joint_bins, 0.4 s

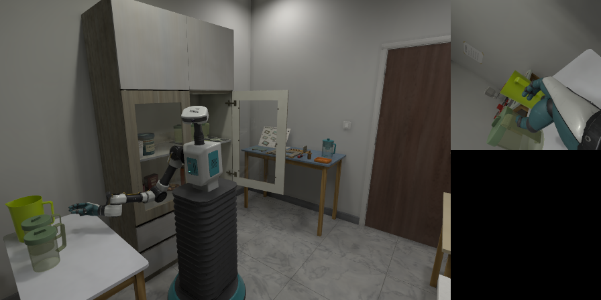R joints 17 23 95 123 50 -17, 614 -441 937, 98 -18 9, -18 -98 0, 44, tips 15 17 124, 24 76 125, 6 76 125, -10 40 66, -21 39 60. Torso joints 299. Base. Camera 1057 986 1558, -78 -59 -23, -60 80 -1

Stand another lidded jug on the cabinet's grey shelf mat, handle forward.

160 109 84 102 112 138 116 128 128 128 128 128 128 128 128 128 128 128 128 128 128 128 128 128 128 128
